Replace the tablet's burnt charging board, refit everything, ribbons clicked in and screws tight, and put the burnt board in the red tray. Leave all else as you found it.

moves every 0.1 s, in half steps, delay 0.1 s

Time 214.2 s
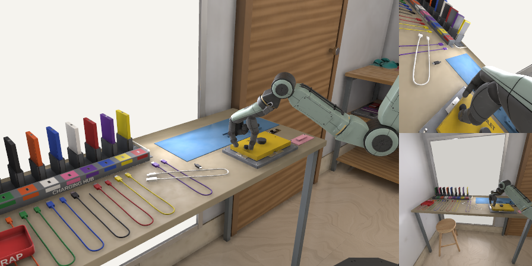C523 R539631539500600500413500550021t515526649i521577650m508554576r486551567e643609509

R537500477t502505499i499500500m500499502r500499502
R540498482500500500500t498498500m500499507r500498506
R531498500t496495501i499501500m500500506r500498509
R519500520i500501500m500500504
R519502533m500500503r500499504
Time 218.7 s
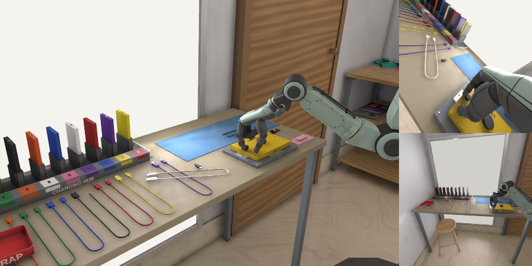C523 R547630534499600500413499549013t520534649i522580651m507552589r487549579e652611507

R496502542i499489498
R471500528i499489498m500500501
R458502519i499497500
R462502506i500501500
R474498488
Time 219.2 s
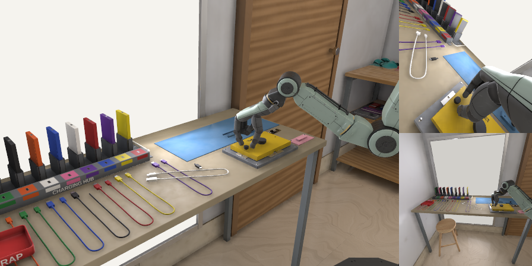C523 R543631544500600500413500550011t520534649i521576650m508552590r487549579e646609510

R481500476i500503500
R479500468t506506499i499502500
R488500463t511508499
R510500466t514513499
R530500476t508512498
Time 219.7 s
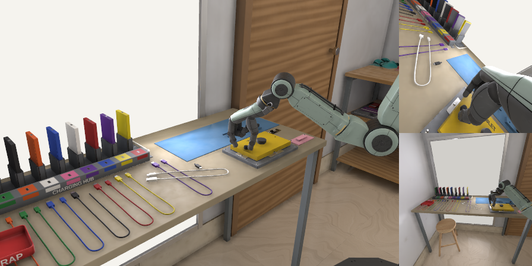C523 R539630538500600500413500550018t516528649i520578650m508552590r487549579e643609509

R541500479t500501500
R536498491t497497501
R525500510t496496501
R520502526i500499500
R523502537i499497500
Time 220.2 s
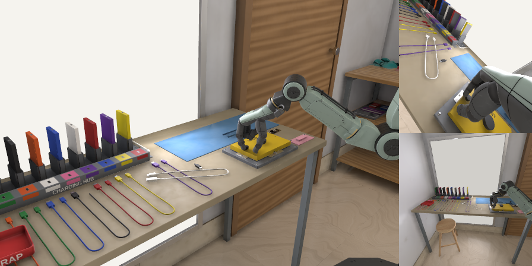C523 R546630534499600500413499550012t521535649i521581650m508552590r487549579e651610507

R516502546
R497504544i498490499
R472502530i500489498
R459500521i500496499
R461500506i500501500
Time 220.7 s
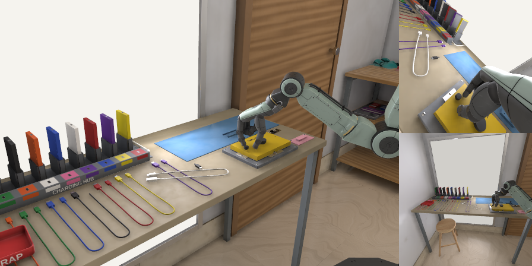C523 R546631543500600499413500550011t519534649i521577650m508552590r487549579e648610509

R474500489
R482500473i499503500
R480500465t506506500
R487500462t511507500i500501500
R509500464t517510500
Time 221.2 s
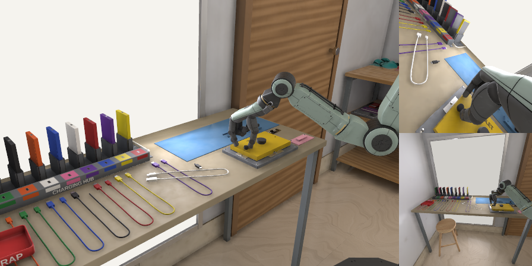C523 R540631541501600500413500550018t507527648i520578650m508552590r487549579e643609509

R527500469t517513499
R540500477t504504499
R537498493t497498500
R526500512
R518502527t496497500
